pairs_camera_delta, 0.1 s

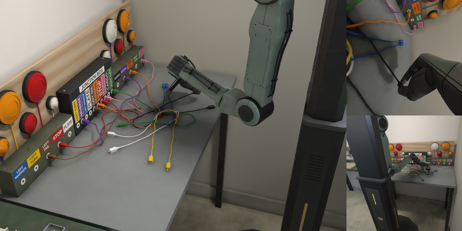R 95 -111 1710, 60 50 62, -39 -49 78, 1, tips 19 41 148, 22 68 150, 8 54 76, -14 52 68. Base. Camera 880, -1 -84 -54

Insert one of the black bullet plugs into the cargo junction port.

position x=-11 y=-10 z=+6 rotation rx=-0.1 ry=-8.0 rz=-5.1 grip=-1 thumb thumb_x=+3 thumb_y=+19 thumb_z=-6 index index_x=+3 index_y=-18 index_z=-7 middle middle_x=+0 middle_y=-1 middle_z=+0 ring ring_x=+0 ring_y=-1 ring_z=+0 | base forward=+0 left=+0 turn_left=+0.0
